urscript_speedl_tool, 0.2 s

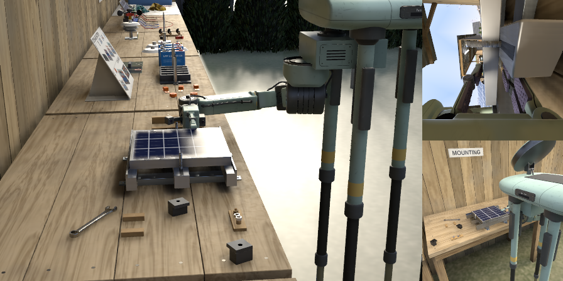R -60 535 1740, 10 9 -99, -1 100 9, 40. Base. Camera 599, 0 31 95, 100 1 0

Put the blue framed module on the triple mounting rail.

speedl(in_tool([0.000, -0.009, -0.107, -0.02, 0.00, 0.00]), a=5)
rq_move(168)
set_base([0.000, 0.000, 0.00])
